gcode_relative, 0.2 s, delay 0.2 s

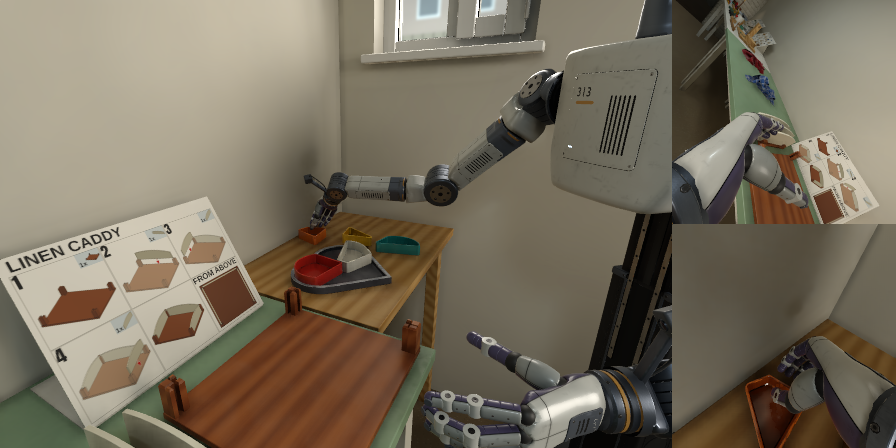R 585 -686 47, 44 -10 -89, -21 -98 1, 25, tips 15 27 125, 21 66 125, 4 67 125, -13 67 122, -28 70 109. L 515 272 198, 67 -74 1, -74 -66 8, 96, tips 15 12 123, 21 -106 124, 4 -106 125, -13 -107 122, -28 -104 102. Base. Camera 700 582 494, -15 -93 -33, -99 16 -2

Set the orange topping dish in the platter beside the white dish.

T1 G91 G1 X-0.3 Y0.1 Z-1.2 A0.0 B0.0 C0.0 S25.2
